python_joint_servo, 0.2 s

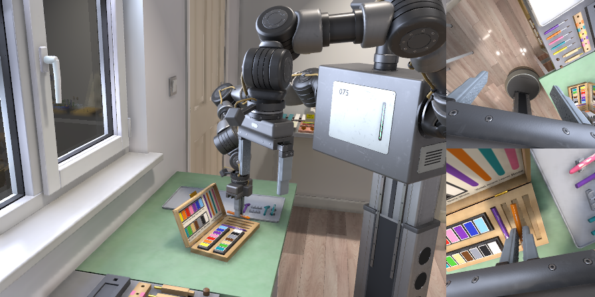R joints 48 74 -92 131 -62 -35 24, 246 -407 64, 0 0 -100, -91 -42 0, 9. L joints 128 10 -128 75 -72 44 149, 598 177 457, 0 0 -100, 0 -100 0, 110. Torso joints 807. Base. Camera 1090 808 756, -51 -81 -29, -85 53 2
right.servo_j([0.842, 1.290, -1.603, 2.289, -1.086, -0.614, 0.416])
right.gripper.move(0.009)
left.servo_j([2.243, 0.177, -2.231, 1.311, -1.256, 0.766, 2.603])
left.gripper.move(0.110)
torso.move(0.807)
base.move(0.000, 0.000, 0.000)

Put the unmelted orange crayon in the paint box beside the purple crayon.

right.servo_j([0.841, 1.244, -1.599, 2.246, -1.090, -0.612, 0.316])
right.gripper.move(0.008)
left.servo_j([2.243, 0.177, -2.231, 1.312, -1.256, 0.766, 2.604])
